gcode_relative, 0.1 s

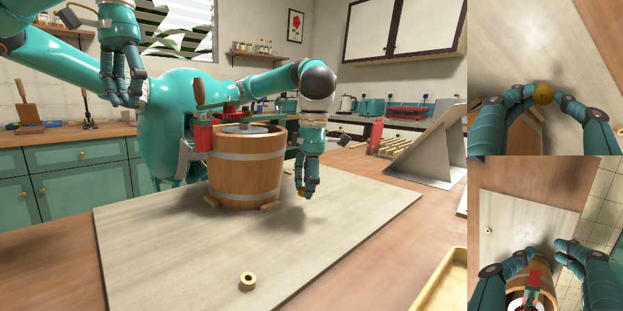R 429 -313 286, -1 -1 -100, -96 -27 2, 29, tips 0 -24 145, 12 22 146, -12 22 146. L 606 17 81, 0 -1 -100, 76 -65 1, 25, tips 0 21 145, 12 -21 146, -12 -21 146. Base. Camera 889 -399 296, -78 56 -28, 59 81 0

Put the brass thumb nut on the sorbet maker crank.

T1 G91 G1 X0.0 Y0.0 Z0.0 A0.0 B0.0 C0.0 S29.6
T2 G91 G1 X-0.1 Y0.4 Z24.5 A-0.1 B0.0 C2.4 S10.2
T2 M100 (thumb) 0.0 -1.1 -0.9
T2 M100 (index) 0.0 1.0 -1.0
T2 M100 (middle) 0.0 1.0 -1.0
